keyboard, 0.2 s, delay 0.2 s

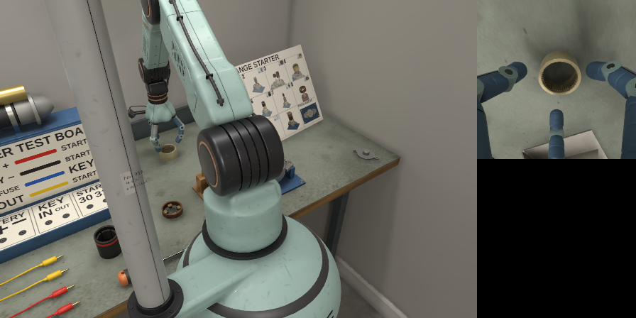R -252 675 1030, 0 100 0, 28 0 96, 71, tips 0 -44 146, 38 22 147, -38 22 147. Base. Camera 744, 0 59 81, 100 1 0

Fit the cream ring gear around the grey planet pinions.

> d4 f14 w3
